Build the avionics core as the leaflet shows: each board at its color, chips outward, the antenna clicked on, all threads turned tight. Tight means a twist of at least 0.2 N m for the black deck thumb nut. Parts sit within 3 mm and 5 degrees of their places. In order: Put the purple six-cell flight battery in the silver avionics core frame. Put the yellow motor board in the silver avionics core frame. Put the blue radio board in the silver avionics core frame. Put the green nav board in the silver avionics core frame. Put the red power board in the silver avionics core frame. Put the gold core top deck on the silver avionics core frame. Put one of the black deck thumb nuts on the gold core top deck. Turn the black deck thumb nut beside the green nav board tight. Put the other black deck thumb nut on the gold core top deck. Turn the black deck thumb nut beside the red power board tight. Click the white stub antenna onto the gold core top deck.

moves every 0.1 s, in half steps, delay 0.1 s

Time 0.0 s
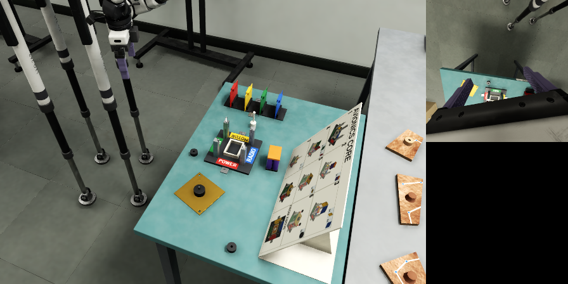C546 R438647470500600500498500600110e495609537

hold
B500499499
B500495496
B501490493
B501484489
B501479486
B501475483
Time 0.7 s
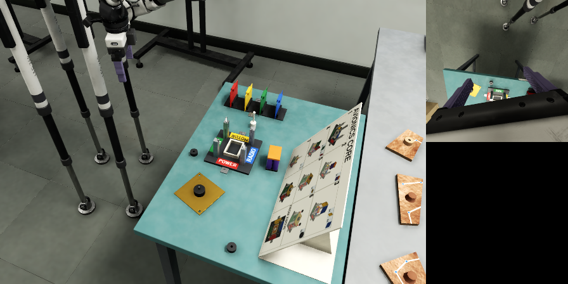C546 R436647463500600500501500600110e494609527

B501471480
B502467477
B502464474
B502461472
B501459471
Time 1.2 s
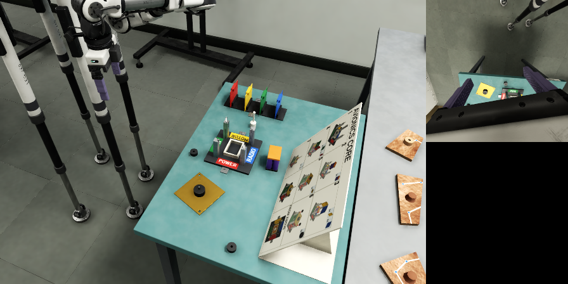C546 R428647440500600500509500600110e490609497

B501457470
B501457470
B502456469
B502456469
B502457470
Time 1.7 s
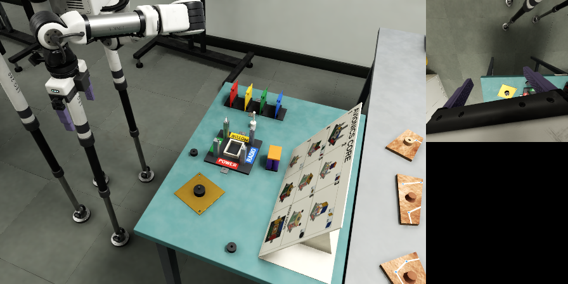C546 R413647410500600500520500598110e481609460

B501459471
B501462473
B502464475
B502467477
B501471479
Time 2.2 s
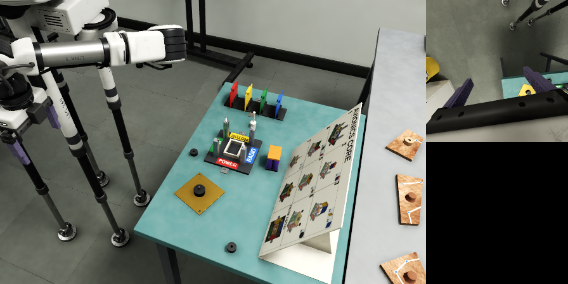C546 R397647385500600500530500595110e470609428

B501475482
B501479486
B501484489
B501490492
B500495496
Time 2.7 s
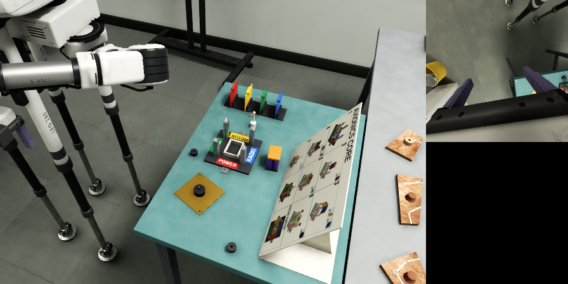C546 R387647372500600500535500594110e464609413

hold
hold
hold
hold
R503500500500500500477
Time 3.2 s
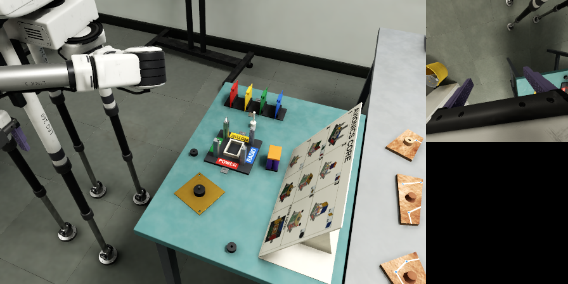C546 R386647371500600500536500593110e463609413

R514500504
R532500510
R559500518
R583500527500498500500
R601500533
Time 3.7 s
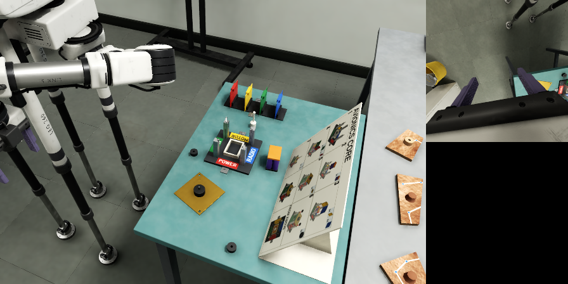C546 R398647375500600500535500594087e472611421

R609500534500498500500
R612500534502498499500e561506598
R612500534502498499500e552496605
R612500537502498499500e543496607
R612500534500498500500e536498608
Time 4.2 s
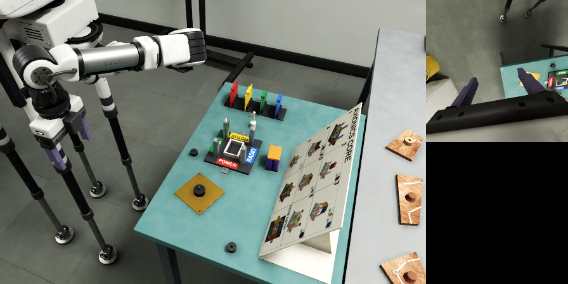C546 R427647385500600500533500594087e488614447

R612500534500498500500e528504602
R612500534e516494604
R612500534502498499500e510498596
R612498534502496499500e507504586
R612500534e500496584
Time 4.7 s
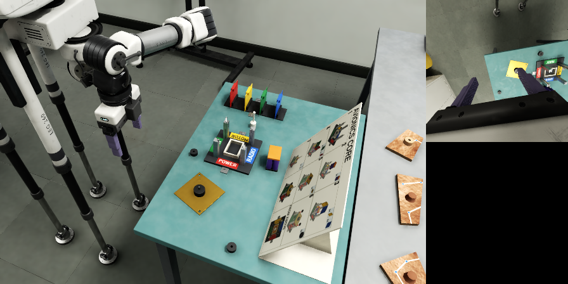C546 R457647394499600500532500595087e492614473

R612500534e496496576
R610500535499498498500e494500568
R612500534e489492561
R613500536502496499500e490496550
R612498534e495508535
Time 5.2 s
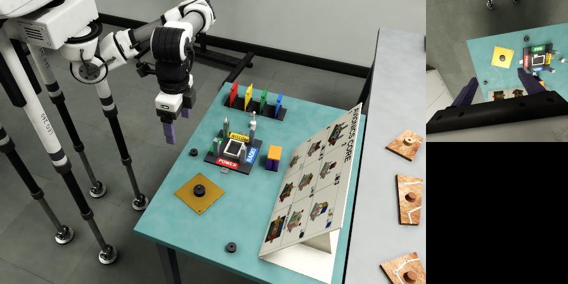C546 R487647404499600500530500595087e490613491

R612500534
R612504534499498498500e495500525
R612518534e491490523
R612534534500498497500
R614562533
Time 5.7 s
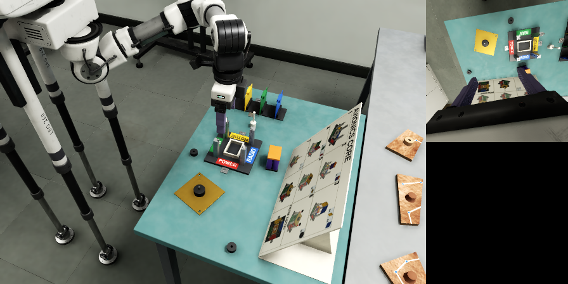C546 R516650414500600500528500596087e489615497

R614584533499498498500
R614598533499496498500
R609602531
R596602527
R578598521
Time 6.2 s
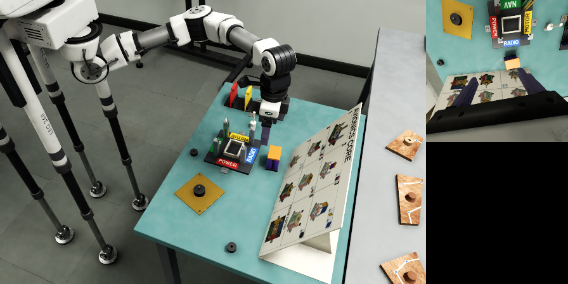C546 R545675423499600500526500596087e493629496

R550580513500498497500
R525558505
R509534498
R503518497
R500508497500500500500
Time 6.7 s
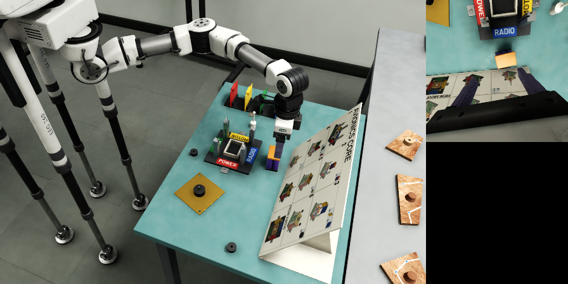C546 R552689425500600500526500597087e494636495

R499504498
R499502498
hold
hold
R498512510
R498526523
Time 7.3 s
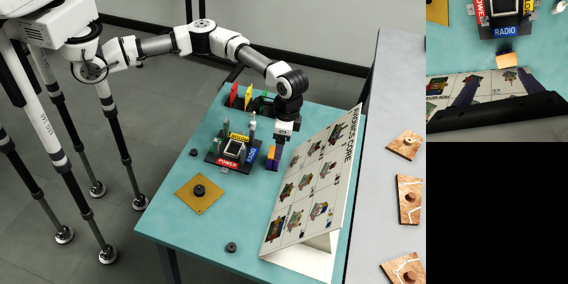C546 R552689425500600500526500597087e494637495

R497548534
R497564537500498500500
R496568527
R499560511
R501542504
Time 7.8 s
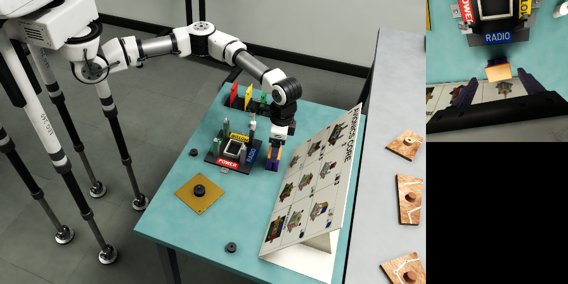C546 R551704433500600500525500597087e493644502

R501524502
R500512500
R500508500
R500504500
hold
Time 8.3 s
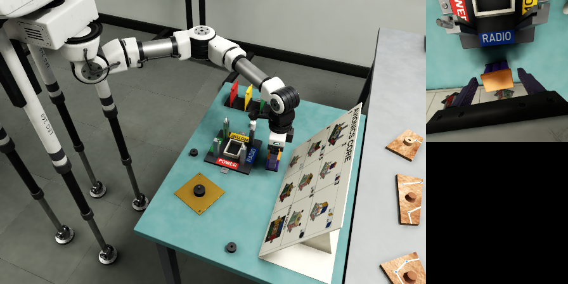C546 R551709433500600500525500597087e493646502

hold
R500500500500500500460
R500500500500500500460
R500500500500500500460
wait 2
R500500500500500500460
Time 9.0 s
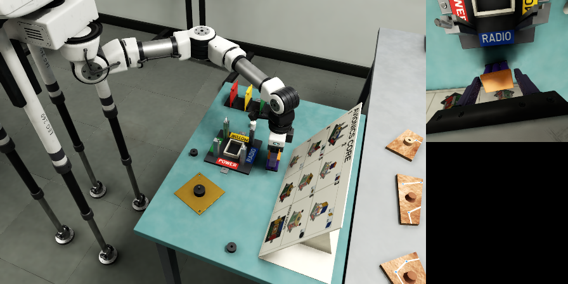C546 R551709433500600500525500597059e493646502

R500500500500500500460
R500500500500500500490
R500498500500500500490
R500486500500500500490
R500468500
R500440500
R496416501
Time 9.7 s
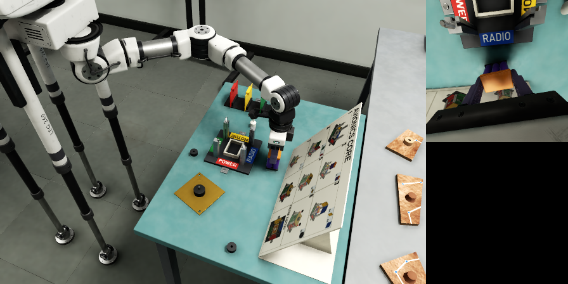C546 R551705433500600500525500597058e493643502

R482400507500502500500
R463400518500504500500
R438412531500508500500
R414428541500510500500
R402456545500512500500
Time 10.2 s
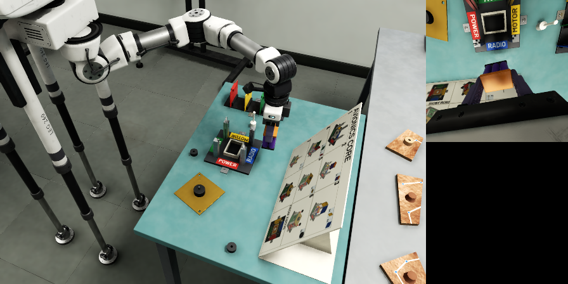C546 R541681438501600500529500596058e487631513

R402484548500512503500
R418520540500510503500
R438550529500508503500
R464576517
R485586507
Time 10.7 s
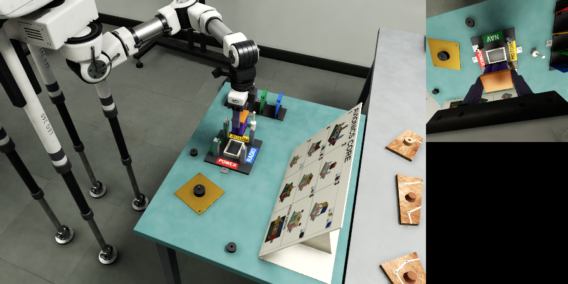C546 R520684447500600500537500593058e479634528

R496574501
R499550498
R500528500
R500514500
R498506501
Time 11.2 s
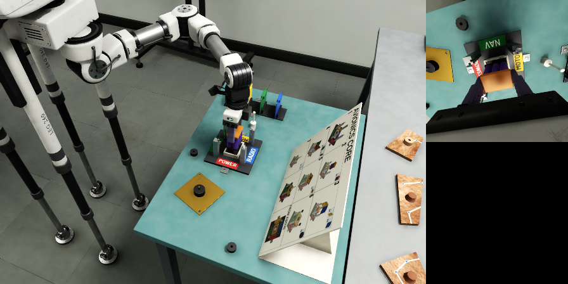C546 R519699447500600500537500593058e479641528

R498502501
hold
hold
hold
R500500500500500497500
hold
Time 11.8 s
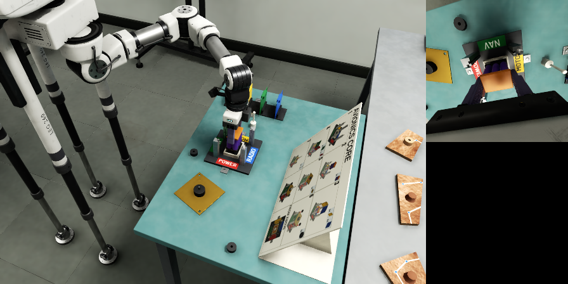C546 R519700448500600500537500593058e479641528

R500504500
R502508499
R502510499
R500510500
R498510501
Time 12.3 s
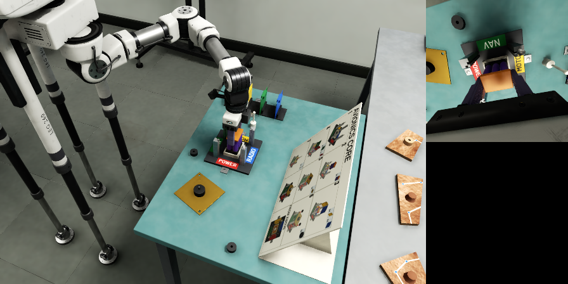C546 R520702447501600500537500593058e479642528

R498510501
R500510500
R500508500
R500508500e502514499
R500508500e500514500
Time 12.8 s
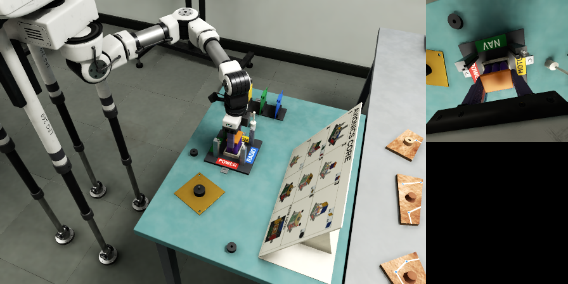C546 R519705448501600500537500593058e479644528

R500506500e500506500
hold
hold
R500502500500500500514
hold
hold
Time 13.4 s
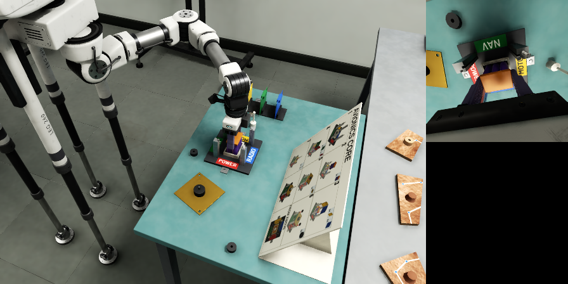C546 R519706448501600500537500593058e479645528

hold
R500498500
R500486500
R500470500
R500450500
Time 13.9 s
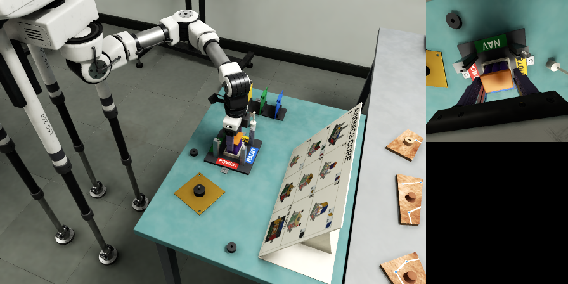C546 R519705448501600500537500593072e479643528

R501438504500496500500
R505448522500484500500
R512470542500470500500
R521488569500450500500
R526496590501432502500
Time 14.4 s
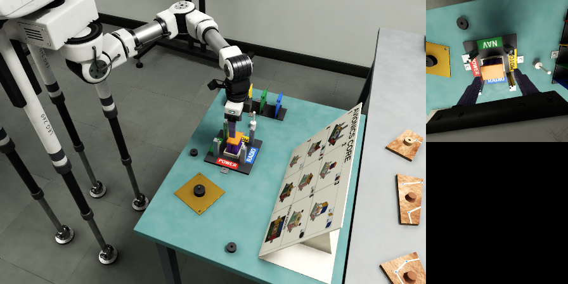C546 R521693454501600500522500598072e474638533

R529500606501422502500
R530500611500418500500
R531500612500418500500
R533500611500418500500
R533500611500418500500
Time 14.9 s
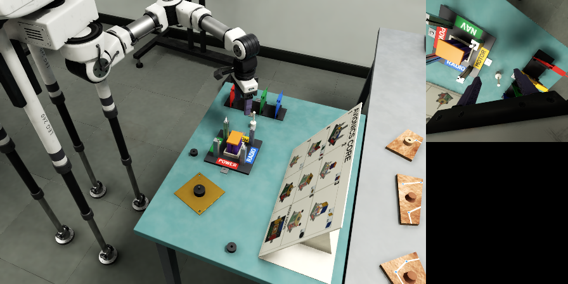C546 R529693482500600500451500587072e462636545

R530500608500420500500e467506525
R526500593500432500500
R522502573500446500500
R513508547500466500500
R505514522502484499500
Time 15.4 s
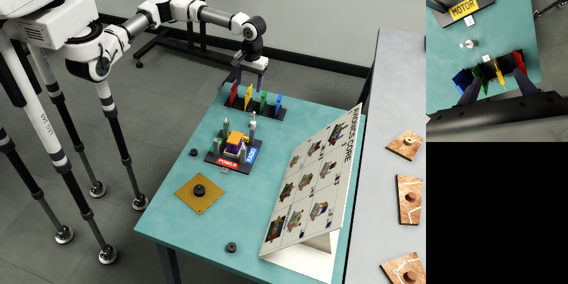C546 R535693506500600500409500543072e456637549

R502516506502494499500
R501512502
R500508500
R500504500
R500502500
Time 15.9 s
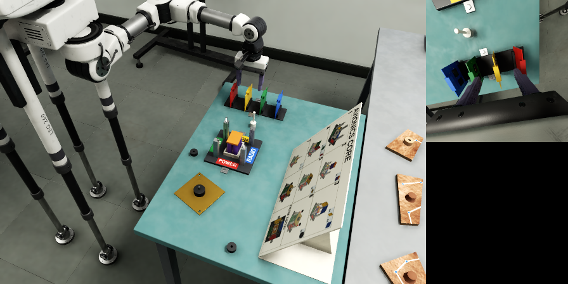C546 R536696508500600500408500539072e455639549

hold
hold
R501504502500500500464
R503508503
R501516502500498500500
R500522500
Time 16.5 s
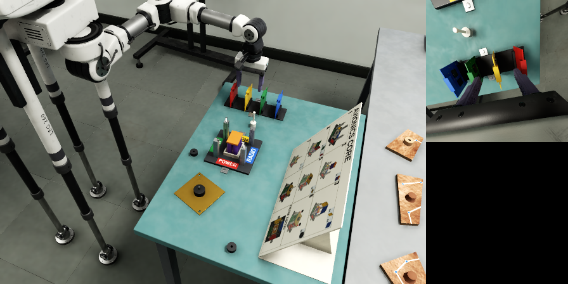C546 R536698509500600500408500538066e455640549

R500520500
R500512500
R500506500
hold
hold
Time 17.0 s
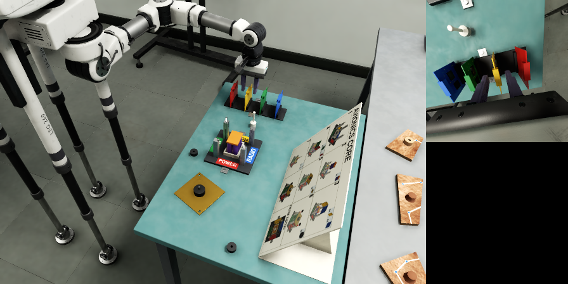C546 R536702508500600500407500538036e455641550

hold
hold
R500500500500500500464
hold
hold
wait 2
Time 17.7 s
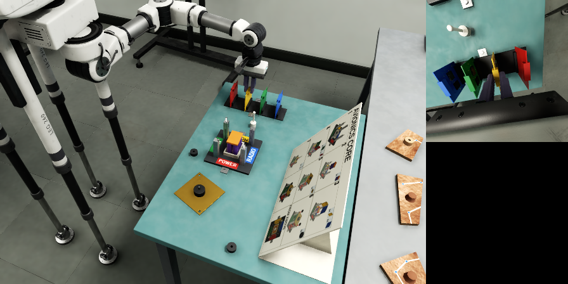C546 R536702508500600500407500538011e455641550

hold
R500494500
R500480500
R500458500
R500434500500502500500
R497416490500510500500
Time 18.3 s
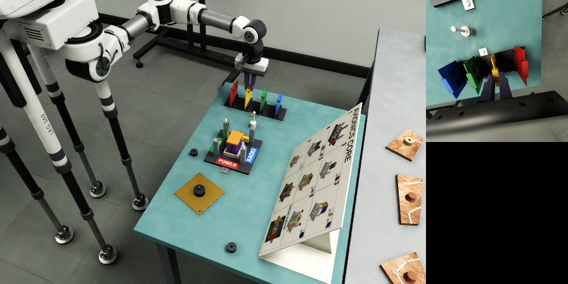C546 R536695508500600500407500538011e455637549

R493406472500524500500
R486414446500546500500
R480432420501570502500
R476456403501588502500
R474480394498596501500
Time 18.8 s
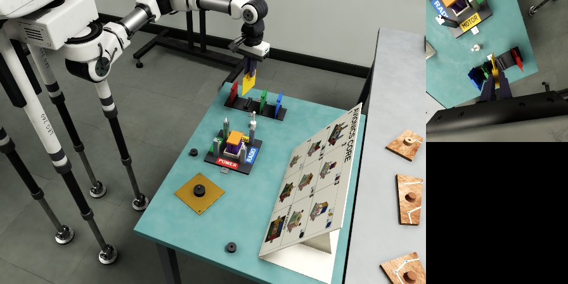C546 R533674495500600501430500572011e460628545

R473494393498598501500
R471500391500598500500
R474500397500592500500
R477500407500582500500
R482502429498564501500
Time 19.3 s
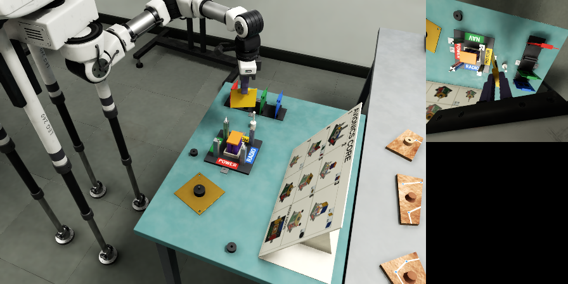C546 R526673467500600500511500599011e471629535

R488508455498542501500
R494516477500522500500
R498526491
R500528500
R501520502
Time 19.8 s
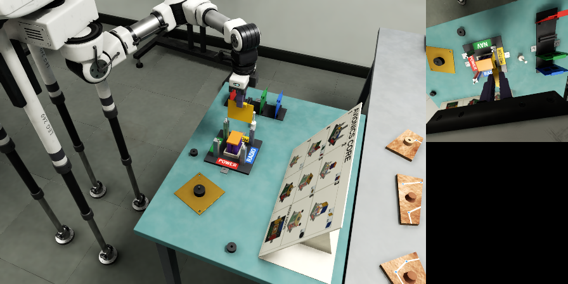C546 R524677458500600500537500593011e474632532

R500510500
R500504500
R500502500
hold
hold
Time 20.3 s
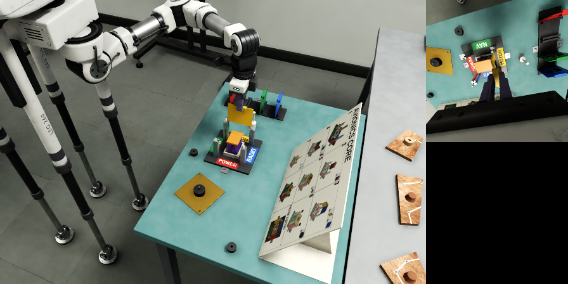C546 R524679458500600500537500593011e474633533

hold
R500502500
hold
R500504500
R500506500
R500508500
R500506500
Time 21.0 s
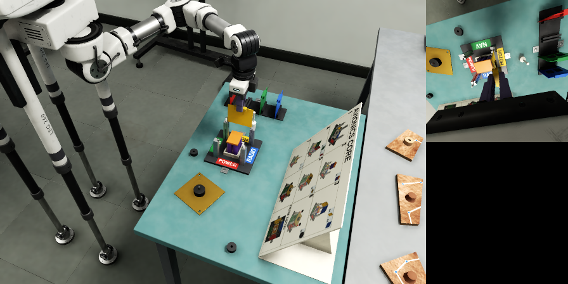C546 R524680458500600500537500593011e474634533

R500506500
R500508500
R500510500
R500508500
R500506500
